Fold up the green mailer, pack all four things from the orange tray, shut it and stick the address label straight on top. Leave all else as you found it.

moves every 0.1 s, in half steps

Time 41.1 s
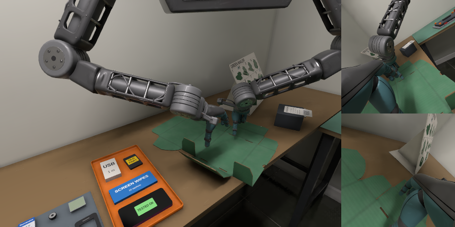C527 R571611440498600497541504591055t515498625i515593626m506543574r490540566e642519405 L539585394515597517434523429096t515511623i524396625m506395625r490460566e427519388

R489504528492502504500t500503500i500495500 L571538573483500513500t500497501i500503501m500504500e565548529
R491504534492504504500t500502499 L565548569483500515500e571544533
R492504536492504504500t500503500i500496496 L561556565483500515500t500496501i500504500m500504500e573540533
R494504536494502504500t500503499 L554566558483500513500t500493501i500502500m500502500r500500499e573534533
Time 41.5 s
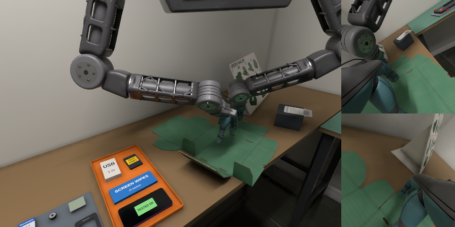C527 R569611447496600491542510590049t516502625i515588623m506544575r490540566e641520409 L553596407504600505432507427091t515507624i524401626m506400625r490460566e442528395

R495504534494502504500t500504497i500496493 L546576552485500513500t500496500i500503500m500503500r500499500e571530533
R495504534492504504500t499505495m500499500 L534586537490498510500t500494501i500503501m500504500r500500499e563522527
R495506534492504504500t499505493i499496493 L523588523494498506500t500501500i500500499m500501500r500500501e553516518
R495506534492502504500t500503494 L508568510i500500499m500501500
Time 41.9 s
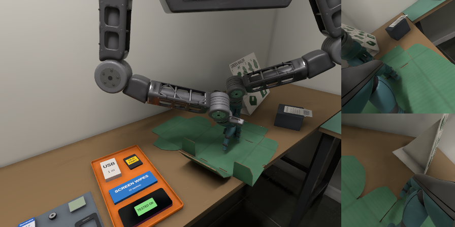C527 R568612454493599486544516588039t515508618i515583615m506543575r490540566e640522413 L559613414498600498433497426085t515502625i524403625m506403625r490460566e455533400

R495508532492502504500t500505491i500496493 L502542502
R497510532492504504500t501505492 L498530498
R497514532494504504500t500505499i501497500m500500499 L498526498
R499520526494502504500t500511499i501490497m500500497r500500498 L494526496m501498502
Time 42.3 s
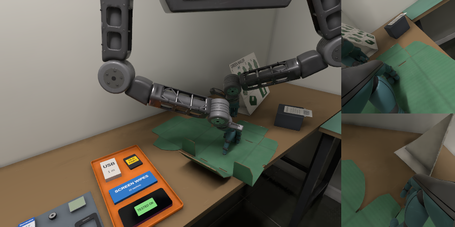C527 R566615460490598481545522586031t516515612i516578611m506543574r490540566e638523416 L560617415500600500433500426084t515504625i523403625m505405623r490460566e458534400

R501524518t500502499i500498499m500501500r500499500 Lm502496502
R502524510t500507497i501494497m500500499r500500499 Li500499501m502496503
R498524500t501498496i500503499m500500502r500500501 L492524496494502506500m502495503
R498522496m500500501 Lt500500499m502494503
